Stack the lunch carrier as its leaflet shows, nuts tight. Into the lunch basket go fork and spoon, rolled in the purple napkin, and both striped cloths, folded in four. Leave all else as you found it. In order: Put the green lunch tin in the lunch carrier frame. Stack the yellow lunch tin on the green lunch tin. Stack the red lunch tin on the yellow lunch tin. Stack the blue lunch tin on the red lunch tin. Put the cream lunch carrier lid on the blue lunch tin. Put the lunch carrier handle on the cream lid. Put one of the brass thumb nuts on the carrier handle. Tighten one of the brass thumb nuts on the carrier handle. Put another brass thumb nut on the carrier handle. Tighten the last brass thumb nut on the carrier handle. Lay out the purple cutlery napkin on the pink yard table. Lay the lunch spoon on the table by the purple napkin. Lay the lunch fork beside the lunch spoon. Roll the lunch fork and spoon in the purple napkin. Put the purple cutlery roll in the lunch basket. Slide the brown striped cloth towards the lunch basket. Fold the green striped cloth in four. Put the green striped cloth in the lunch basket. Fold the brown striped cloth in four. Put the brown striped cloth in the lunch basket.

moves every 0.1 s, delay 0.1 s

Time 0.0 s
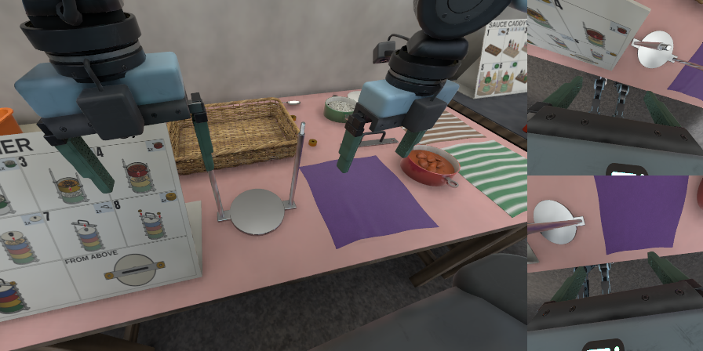C546 R547557317500600500595500530110e614490280 L468546296501600500595500531110e402505258 E482546

hold
R500498500 L500498500e500504503
R500492500e499489497 L500491500e500507506
R500484500e497480495 L500484500e501504507
R500477500501500500500e498476494 L500478500501500500500e503498506
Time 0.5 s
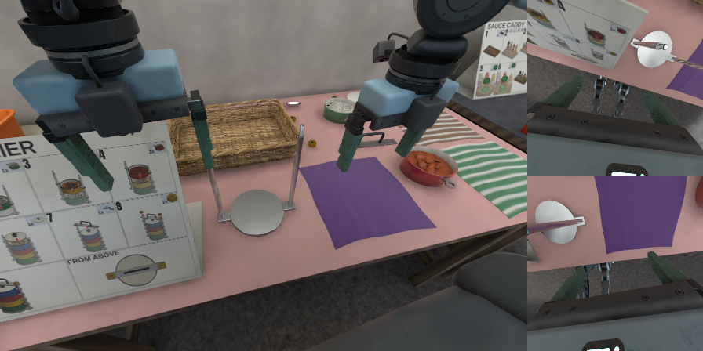C546 R547557318499600501595500530110e613491280 L468545296501600500595499530110e401509260 E482546

R500473499e498475494 L500473499e504494505
R500475499e498475495 L500474499e505490503
R500478500e498476496 L500478500500500501500e504488502
R500480500e498477497 L500481500e504487501
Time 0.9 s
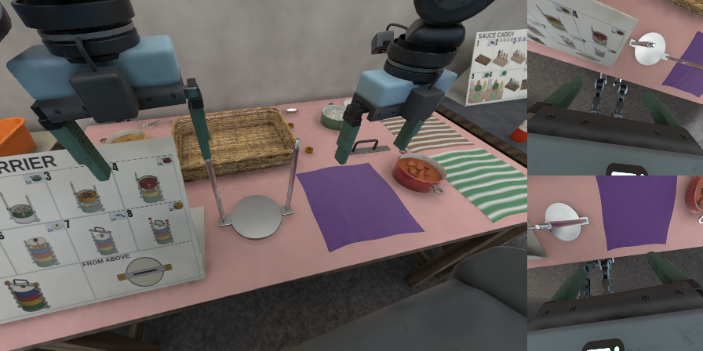C546 R546555320499600501595500530110e611489280 L467543299501600501595499530110e402515264 E482546

R500480500e498477497 L500481500e503486499
R500480500e498477496 L500479500e503485499
R500481500e498478497 L500481500e503486499
R500481500e498478497 L500482500e503486498
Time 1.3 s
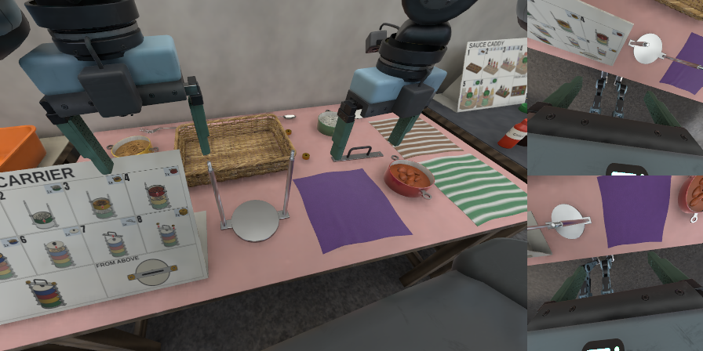C546 R545555323499600501595500530110e609488281 L466544302500600501595500530110e403519267 E482546

R500482500e498478497 L500482500e503487498
R500486500e497479499 L500486500e503489498
R500492501e496480501 L500492501e502492497
R499499501499500500500 L500499502499500499500e501500499
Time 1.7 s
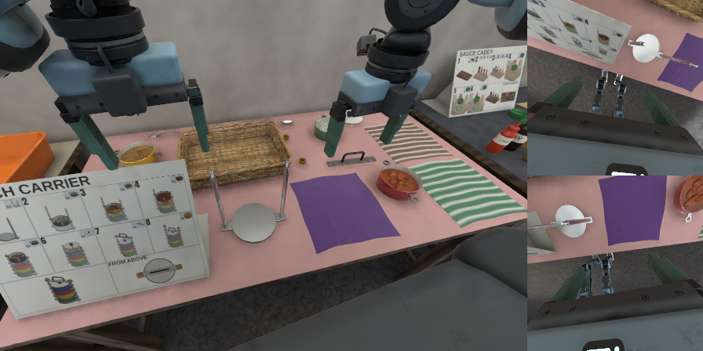C546 R544558328500600501595500530110e607489285 L465547306500600501595500530110e403523271 E482546

R499502501 Le501504501
hold
hold
hold
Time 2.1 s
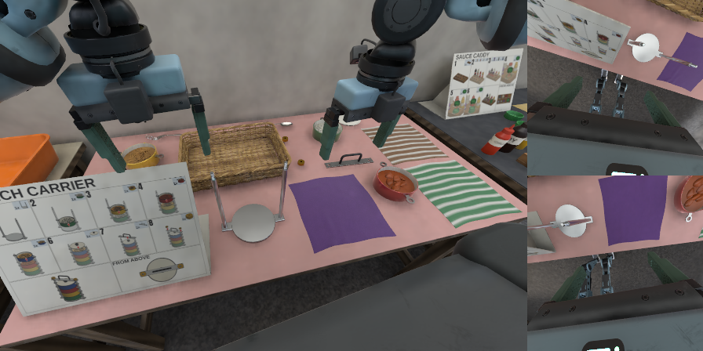C546 R543562329500600500595500530110e605488287 L464550308501600500595499530110e403526272 E482546

hold
B506496500
B516490500
B527484500
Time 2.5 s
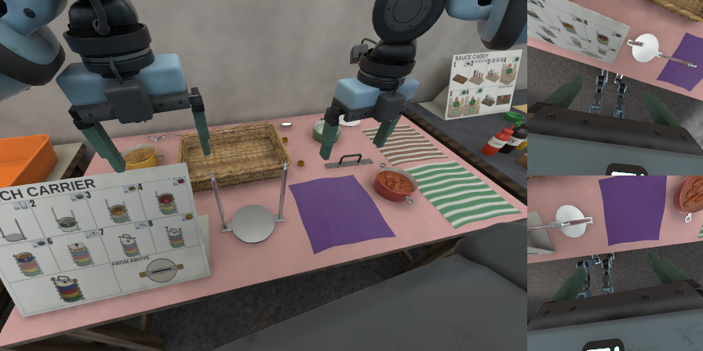C546 R543561330500600501595500530110e605489287 L464549308501600500595499530110e403526273 E482546

L501502505 B536478500
B544472500
B550469499
B553468499
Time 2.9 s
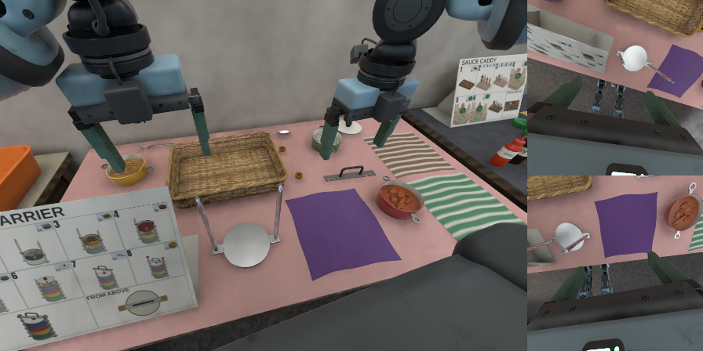C546 R543561329500600501595500530110e605488284 L464550308501600500595499530110e402526269 E482546

B553467500
B551468500
B546472500
B539476500
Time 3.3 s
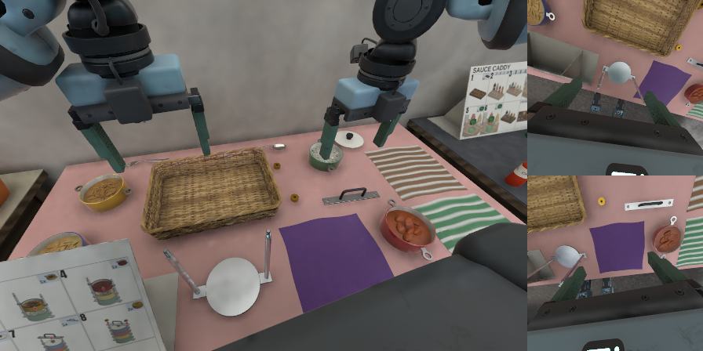C546 R543561329500600500595500530110e604488283 L464550308501600500595499530110e401526269 E482546

B530481500
B521487499
B510494499
hold
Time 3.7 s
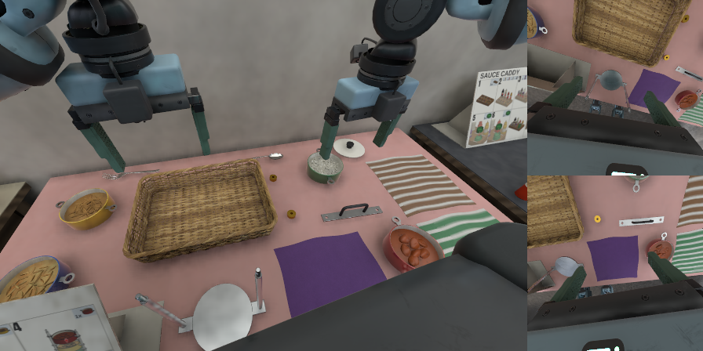C546 R543561329499600500595500530110e605488286 L464550308501600499595499530110e402526271 E482546

hold
hold
hold
hold
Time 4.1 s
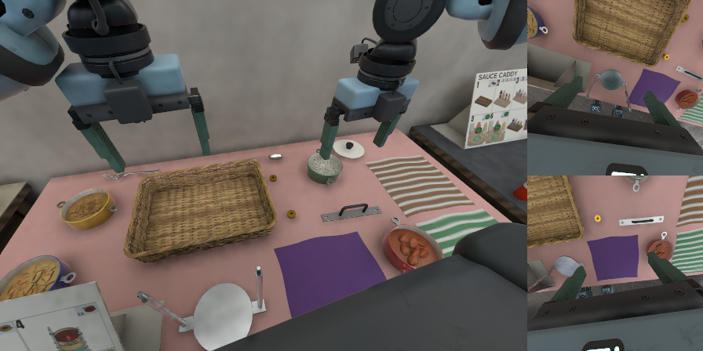C546 R543561329500600501595500530110e605489288 L464549308501600500595499530110e402526273 E482546

hold
hold
hold
R501500501
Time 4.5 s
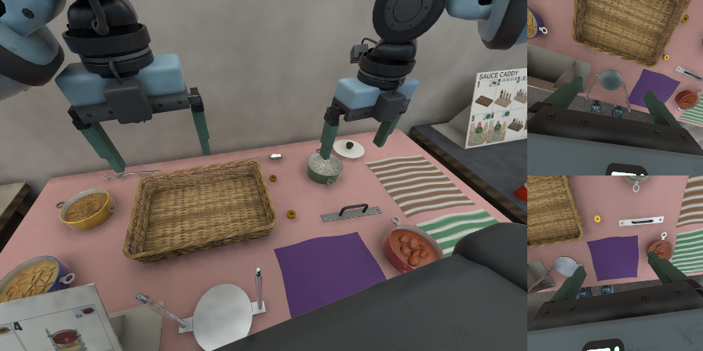C546 R543561329500600501595500530110e605488287 L464550308501600500595499530110e402526272 E482546

R502499503500501500500
R505498505501502501500
R509496507502503502500
R513494510503505503500e510502492
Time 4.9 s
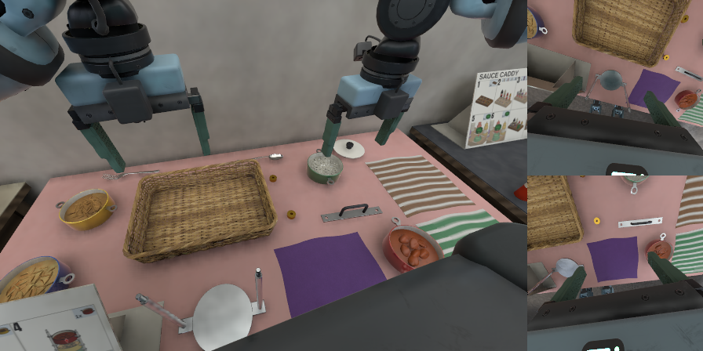C546 R545561331499600501596501528110e606489287 L464550308501600500595499530110e402526272 E482546

R517493514503506503500e511501490
R520492516504507503500e514504490 L500500500
R524491517505508504500e517506488
R528491518505509505500e519508486
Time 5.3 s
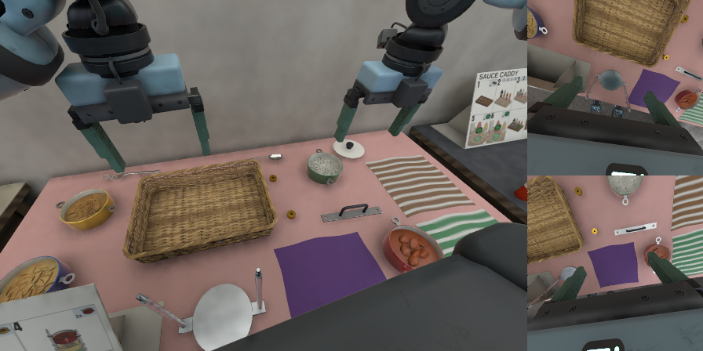C546 R553557337494600507598504519110e612490283 L464550308501600500595499530110e402526272 E482546

R532491519505509505500e520510486
R535492520505510506500e521513486
R538494520505511507500e522515485
R541498519505511507500e522519485
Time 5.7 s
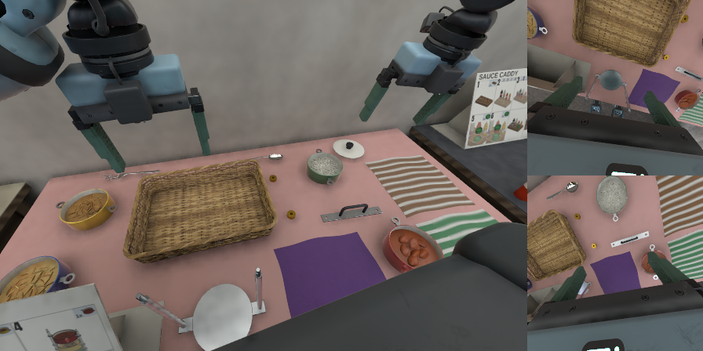C546 R567554345487598516599513505110e621495277 L464550308501600500595499530110e402526272 E482546

R543500517504511507500e522522485
R544504516504512508500e522525486
R544508516504512508500e521527487
R542514515503511508500e519531490
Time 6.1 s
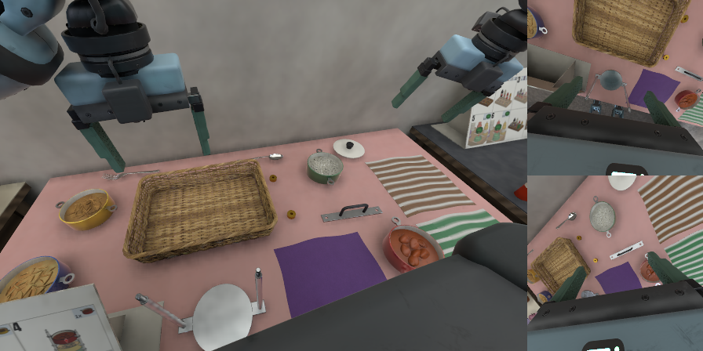C546 R587555353478594525596525489110e631505270 L464549308501600500595499530110e402526272 E482546

R539520514502510508500e517534493
R535525514502509508500e515537495
R530530513501508508500e511536500
R523535514500506508500e508539503
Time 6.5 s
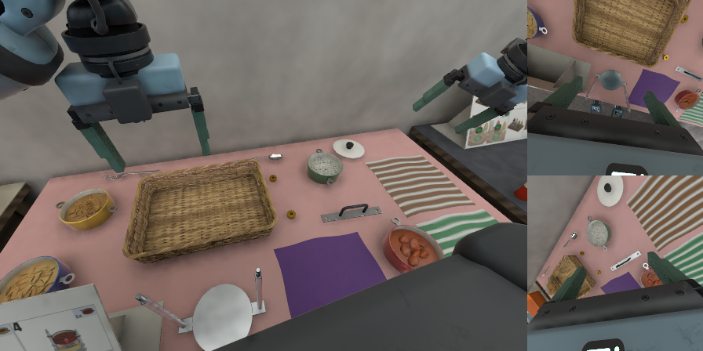C546 R603565359471590532590538476110e638520267 L464549308501600500595499530110e402526272 E482546

R515537516500505508500e504538508
R506540517499504507500e500538513
R499542517498502505500
R490541519499500504500e493533520
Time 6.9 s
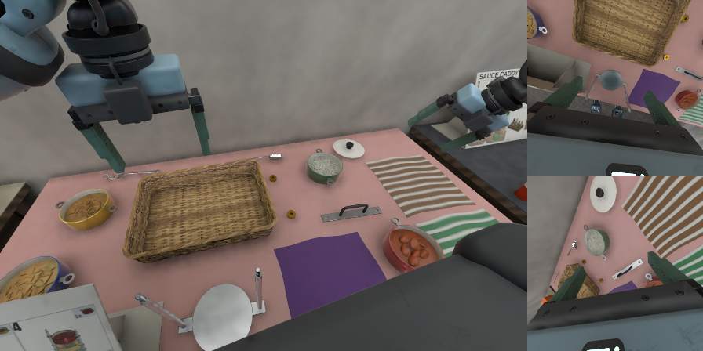C546 R608582365462587533583547470110e640537270 L464549308501600500595499530110e402526272 E482546

R483540520499498503500e488532524
R475535523499497502500e484527527
R470534522499496501500e481523530
R465527523500494499500e479517529
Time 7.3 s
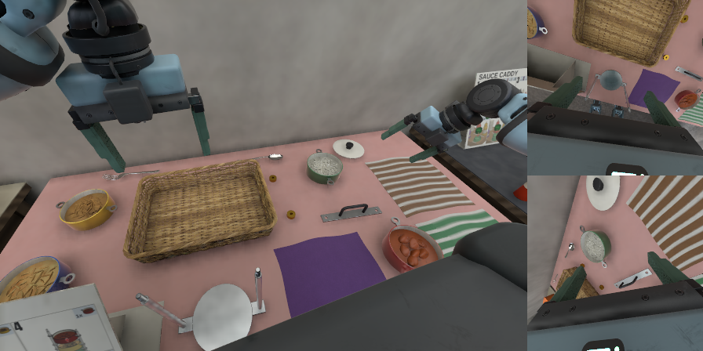C546 R600599375458586529582550472110e635551281 L464550308501600500595499530110e402526272 E482546

R462522524501493497500e476512531
R461516525501493496500e473508531
R461511524502492495500e472502531
R463506522503491493500e472496529
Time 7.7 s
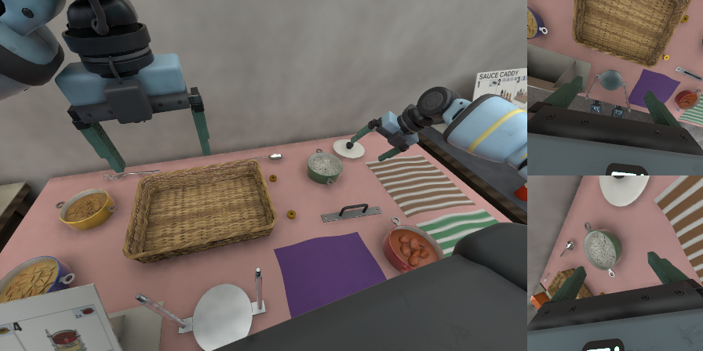C546 R583608385458587525587547482110e624557294 L464549308501600500595499530110e402526272 E482546

R468503518501491491500e472492526
R475502511498492491500e473490524
R484501505496493490500e476488520
R491497503496493490500e479486517
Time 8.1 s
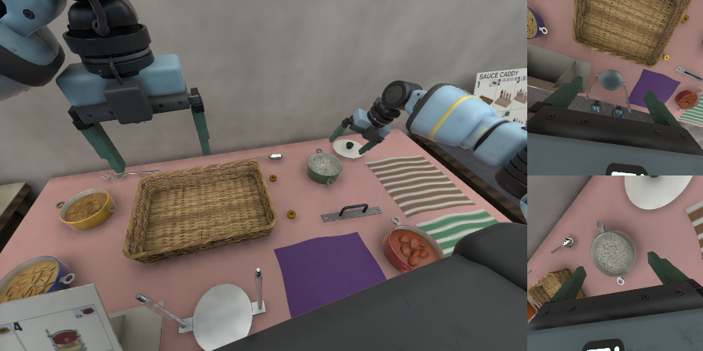C546 R570609392467592519594535494110e612554306 L464550308501600500595499530110e402526272 E482546

R495495502495494490500e479485515
R497492503496495489500e479484514
R498487504497495489500e481483511
R501487503497496490500e483484509
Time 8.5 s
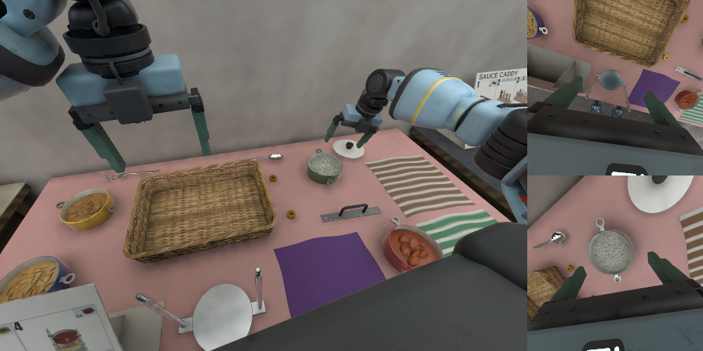C546 R568606394481598511598519501110e602548313 L464550308501600500595499530110e402526272 E482546

R503486504498497491500e484484508
R505485503498498492500e487485505
R507489500497499493500e490489503
R508492497497499495500e495491502
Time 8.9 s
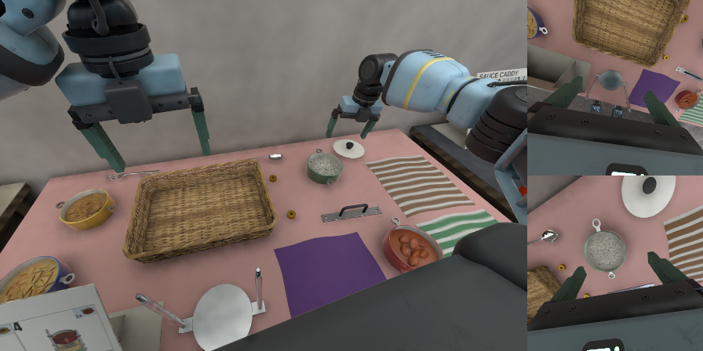C546 R570600395494600507600506504110e596541317 L464550308501600500595499530110e402526272 E482546

R509494496497500496500e497492501
R509497495496501497500e497494500
R507498495496501498500e497497501
R505500496e500497500
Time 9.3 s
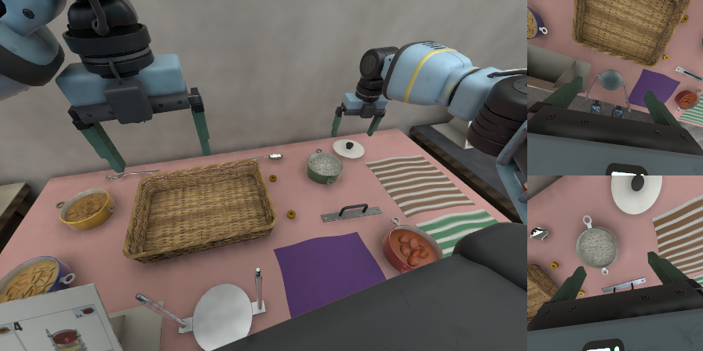C546 R573597393499600502600501504110e594537317 L464550308501600500595499530110e402526272 E482546

R503500498499500500500e500497501
Re500500501
hold
R500500500
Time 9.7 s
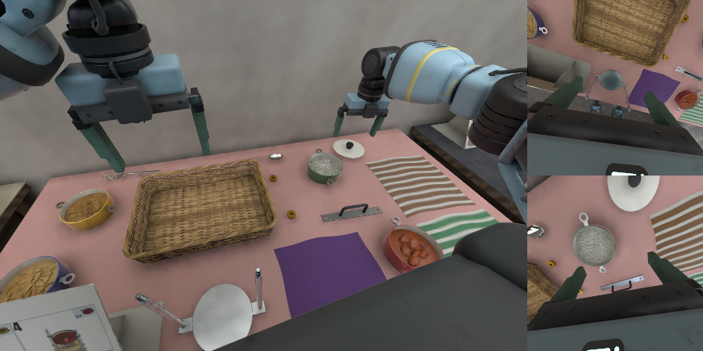C546 R575597392500600500600500504110e594536317 L464550308501600500595499530110e402526272 E482546

hold
R500500500500500500497
R500501500 L496501500500498500500
R500503500500500500492 L492502501500494500500e492496494
R499506500 L486504502500490500500e487492490
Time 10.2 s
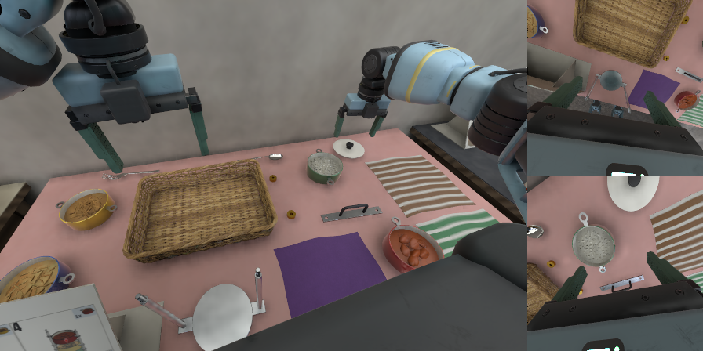C546 R575598392500600500600500503101e594537317 L463550308501600500595499533110e402526272 E482546

R499507500500500500493 L481504502500488500500e484489487
R500509500 L479506502500486500500e484489486
R500508501500500500494 L477505502500485500500e483489484
R500510500 L476506503500484500500e484490484
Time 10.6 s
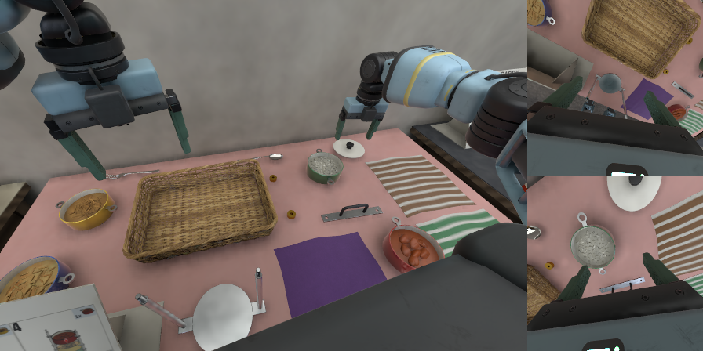C546 R575601392500600500600500503088e594538317 L455552309501600500586499550110e396522267 E482546

R500511500500500500493 L476506503500484500500e485490484
R500508500 L476505503500484500500e487493486
R500510499500500499493 L476507502500484500500e487500488
R500508501 L477504503500484500500
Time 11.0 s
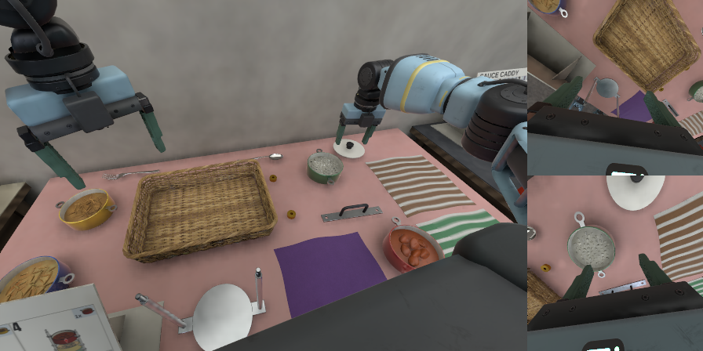C546 R575605392500600500600500504075e593540318 L444555311501600500571500570110e389518260 E482546

R500511500500500500493 L476507503500484500500
R500510500 L476507503500484500500
R500509500500500500493 L477506502500484500500
R500509500 L477506502500484501500
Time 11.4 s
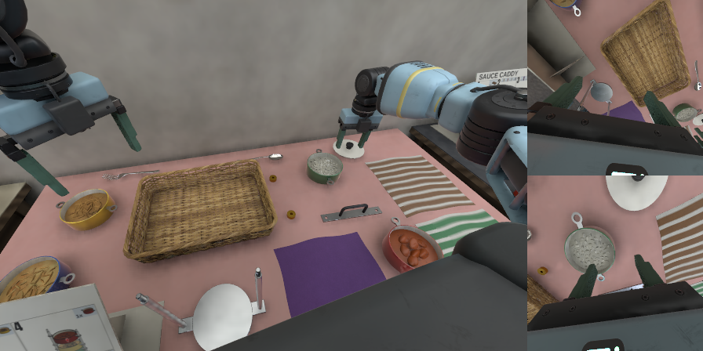C546 R574610392500600500600500504061e593542318 L434558312501600500552500585110e384520256 E482546

R500509501500500500494 L476506503500484501500
R500509501 L476506503500484500500
R499510500500500500493 L476506503500484500500
R499509500 L476506503500484500500
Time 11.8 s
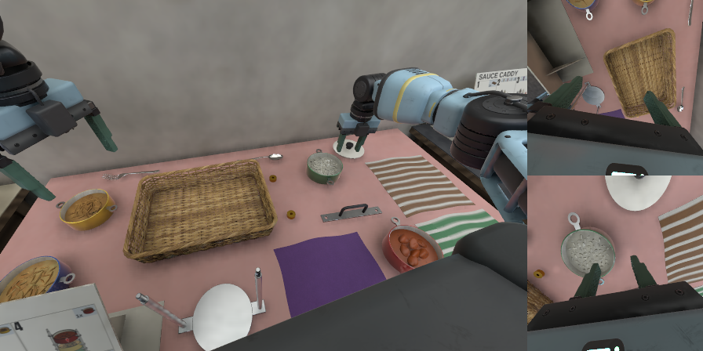C546 R574614392500600500600500503048e591544318 L423560313500600500529500596110e380522252 E482546

R500509500500499500493 L476506503500484500500
R500510500 L476506503500484501500
R500510500500500500495 L477506502500484501500
R500508501 L479505502500486500500
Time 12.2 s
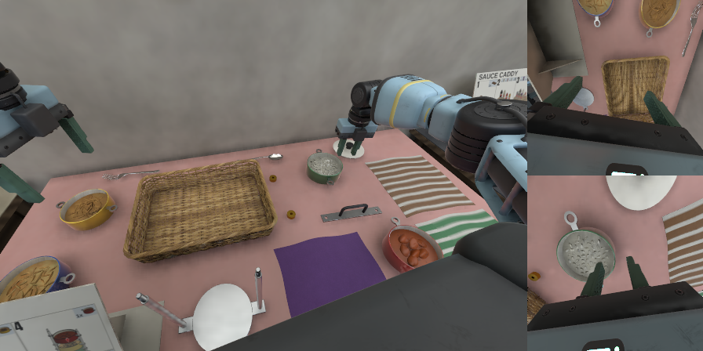C546 R574618392500600500600500504035e591547319 L413563315500600500505500600110e376524248 E482546

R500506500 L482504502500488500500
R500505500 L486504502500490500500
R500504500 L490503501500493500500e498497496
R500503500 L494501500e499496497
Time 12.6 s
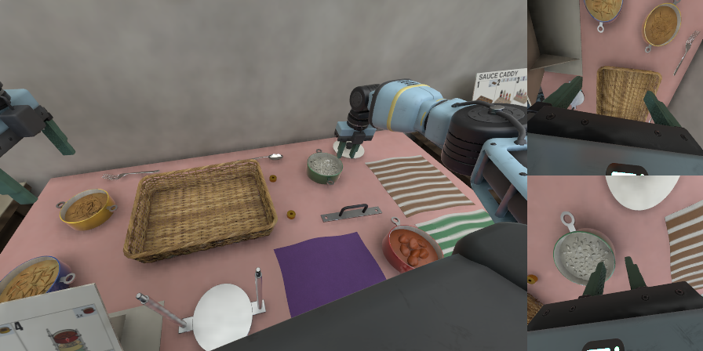C546 R574621393500600500600500504035e590548319 L405565316500600500487500599110e375525246 E482546

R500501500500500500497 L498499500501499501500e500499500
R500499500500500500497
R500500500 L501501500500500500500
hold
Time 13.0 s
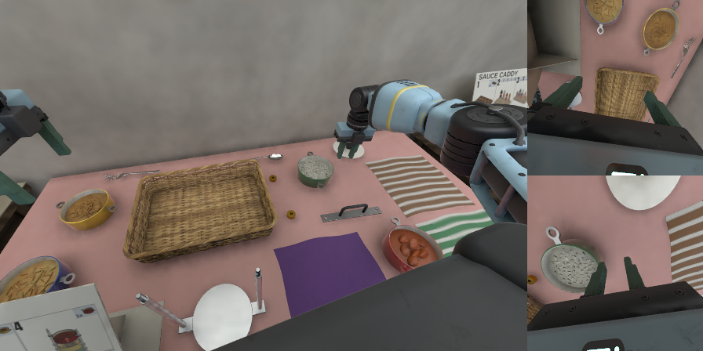C546 R574621393500600500600500504032e590549319 L404565316500600500485500599110e374524245 E482546

hold
R496500499
R492500497
R488500495
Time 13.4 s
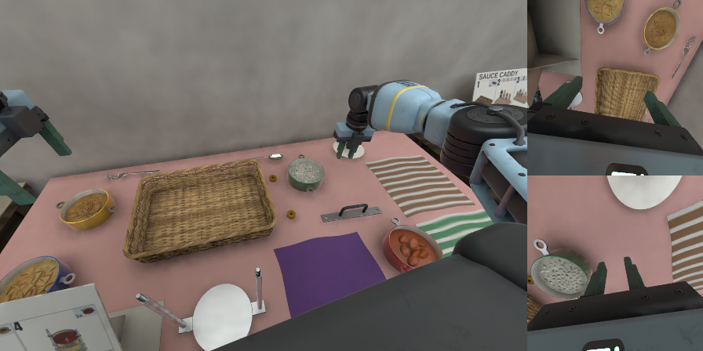C546 R573621392500600500600500504032e590549319 L404565316500600500485500599110e374524245 E482546

R484500493
R482500492
R481501491
R483504492e500497501
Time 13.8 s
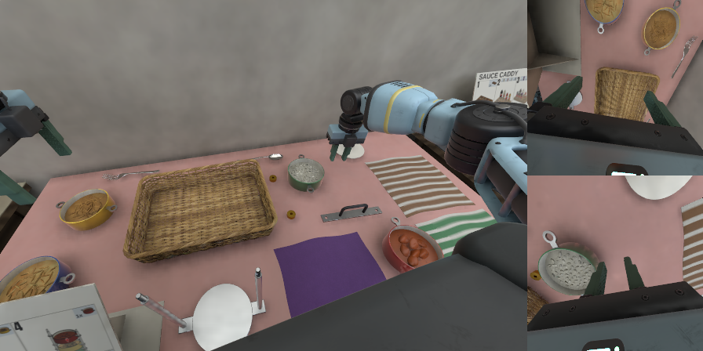C546 R566621389500600500600500504032e591548318 L404565316500600500485500599110e374524245 E482546

R486507494e498498501
R492513497
R497517499
R500519499
